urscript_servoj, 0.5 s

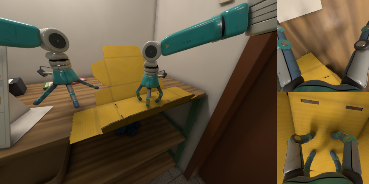R joints 77 40 -87 80 -92 70 82, 511 -174 865, 1 2 -100, -90 44 0, 63, tips 0 -38 123, 37 0 122, 0 38 122, -38 0 123. L joints 77 30 -76 62 83 -82 -107, 560 152 897, 0 2 -100, 91 42 1, 126, tips 0 105 99, 104 0 100, 0 -103 101, -104 0 100. Torso joints 480. Base. Head -16 28. Camera 163 -23 1102, 85 -24 -46, -27 -96 0
servoj([1.3440, 0.6986, -1.5233, 1.4034, -1.6134, 1.2147, 1.4315]) # right
rq_move(128) # right
set_thumb([0.000, -0.038, 0.123]) # right
set_index([0.037, 0.000, 0.122]) # right
set_middle([0.000, 0.038, 0.122]) # right
set_ring([-0.038, 0.000, 0.123]) # right
servoj([1.3441, 0.5181, -1.3243, 1.0885, 1.4569, -1.4238, -1.8758]) # left
rq_move(0) # left
set_thumb([0.000, 0.105, 0.099]) # left
set_index([0.104, 0.000, 0.100]) # left
set_middle([0.000, -0.103, 0.101]) # left
set_ring([-0.104, 0.000, 0.100]) # left
set_torso([0.480])
set_base([0.000, 0.000, 0.0000])
set_head([-0.2755, 0.4845])

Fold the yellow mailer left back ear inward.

servoj([1.3235, 0.6836, -1.5331, 1.3816, -1.6135, 1.2053, 1.4184]) # right
rq_move(102) # right
set_thumb([0.000, -0.041, 0.124]) # right
set_index([0.050, 0.000, 0.125]) # right
set_middle([0.000, 0.049, 0.124]) # right
set_ring([-0.039, 0.000, 0.123]) # right
servoj([1.3287, 0.5242, -1.3742, 1.2850, 1.4045, -1.4867, -1.7085]) # left
set_thumb([0.000, 0.106, 0.098]) # left
set_index([0.105, 0.000, 0.098]) # left
set_middle([0.000, -0.105, 0.098]) # left
set_ring([-0.105, 0.000, 0.098]) # left
